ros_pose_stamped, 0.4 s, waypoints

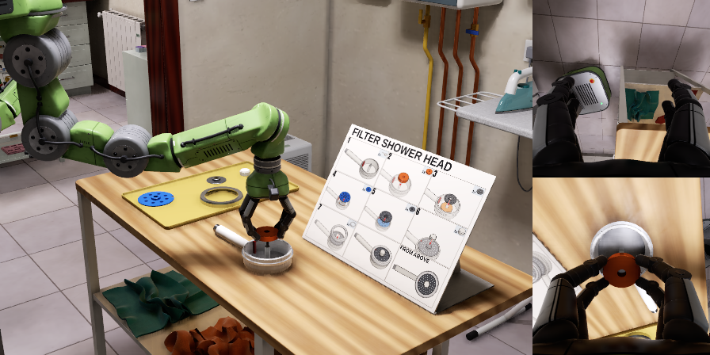R 348 -591 78, 0 0 -100, -74 67 0, 37, tips 19 -26 146, 18 27 146, -18 29 146, -18 -27 146. L 454 293 61, 0 0 -100, 97 -26 0, 126, tips 18 74 147, 18 -74 147, -18 -74 147, -18 74 147. Base. Camera -836 -1456 806, 75 55 -38, 59 -81 0
right_pose: {position: {x: 0.3479, y: -0.5912, z: 0.0778}, orientation: {x: 0.406, y: -0.914, z: -0.001, w: 0.002}}
right_gripper: {position: 0.0374}
right_thumb: {thumb_x: 0.0188, thumb_y: -0.0263, thumb_z: 0.1461}
right_index: {index_x: 0.0184, index_y: 0.0271, index_z: 0.1461}
right_middle: {middle_x: -0.0184, middle_y: 0.0287, middle_z: 0.1460}
right_ring: {ring_x: -0.0184, ring_y: -0.0267, ring_z: 0.1461}
left_pose: {position: {x: 0.4545, y: 0.2926, z: 0.0612}, orientation: {x: -0.794, y: -0.608, z: 0.001, w: 0.000}}
left_gripper: {position: 0.1261}
left_thumb: {thumb_x: 0.0184, thumb_y: 0.0740, thumb_z: 0.1466}
left_index: {index_x: 0.0184, index_y: -0.0741, index_z: 0.1465}
left_middle: {middle_x: -0.0184, middle_y: -0.0741, middle_z: 0.1465}
left_ring: {ring_x: -0.0184, ring_y: 0.0741, ring_z: 0.1465}
base: {forward: 0.0000, left: 0.0000, turn_left: 0.000}

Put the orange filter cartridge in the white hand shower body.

right_pose: {position: {x: 0.3410, y: -0.5977, z: 0.0671}, orientation: {x: 0.406, y: -0.914, z: -0.001, w: 0.002}}
right_gripper: {position: 0.0225}
right_thumb: {thumb_x: 0.0185, thumb_y: -0.0157, thumb_z: 0.1432}
right_index: {index_x: 0.0189, index_y: 0.0118, index_z: 0.1423}
right_middle: {middle_x: -0.0174, middle_y: 0.0128, middle_z: 0.1420}
right_ring: {ring_x: -0.0174, ring_y: -0.0116, ring_z: 0.1428}
base: {forward: -0.0001, left: 0.0001, turn_left: 0.000}
